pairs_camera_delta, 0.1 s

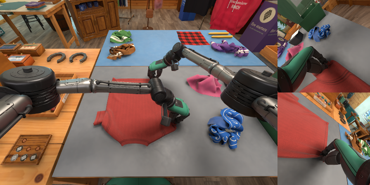R 91 -77 695, 0 65 76, -97 -18 15, 0, tips 15 39 126, 21 51 126, 8 51 125, -13 47 122, -28 49 109. L 164 126 523, 0 64 77, -100 1 -1, 0, tips 15 -39 125, 22 -51 126, 7 -51 126, -12 -47 122, -28 -49 109. Base. Head 0 43. Camera 497, 0 -65 -76

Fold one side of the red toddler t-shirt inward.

R: position x=-1 y=-2 z=-3 rotation rx=-0.2 ry=+0.0 rz=-0.1 thumb thumb_x=+6 thumb_y=+46 thumb_z=-28 index index_x=-3 index_y=-26 index_z=-13 middle middle_x=-3 middle_y=-13 middle_z=-7 ring ring_x=+0 ring_y=+0 ring_z=+0 little little_x=+0 little_y=+0 little_z=+0 | L: position x=-2 y=-6 z=-9 rotation rx=-0.1 ry=+0.0 rz=+0.0 thumb thumb_x=+6 thumb_y=-43 thumb_z=-25 index index_x=-4 index_y=+26 index_z=-14 middle middle_x=-3 middle_y=+13 middle_z=-7 ring ring_x=+0 ring_y=+0 ring_z=+0 little little_x=+0 little_y=+0 little_z=+0
